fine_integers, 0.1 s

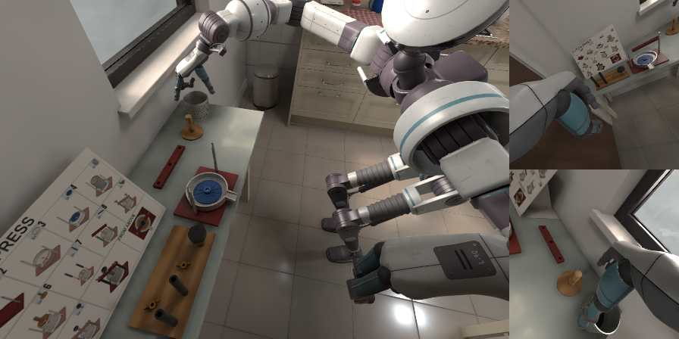R 835 -201 170, -1 0 -100, 93 37 -1, 86, tips 21 -14 152, 21 130 153, 8 54 92. L 386 543 332, 0 0 -100, -100 0 0, 28, tips 21 -34 153, 30 -82 155, 6 -82 154. Base. Camera 587 640 715, -1 -64 -77, -100 -2 2
83468,-20069,16986,-17621,-25978,116,8564,2125,-1399,15175,2148,12985,15252,836,5424,9248,38607,54284,33230,-22210,22206,-23,2825,2146,-3353,15293,2965,-8191,15458,579,-8245,15434,0,0,0

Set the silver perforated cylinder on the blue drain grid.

84542,-24915,16262,-16490,-26730,72,8533,2153,-1373,15196,2142,12981,15253,813,5405,9158,38547,54289,33128,-22214,22216,5,2816,2171,-3420,15311,2962,-8213,15463,597,-8190,15406,7,-9,-2
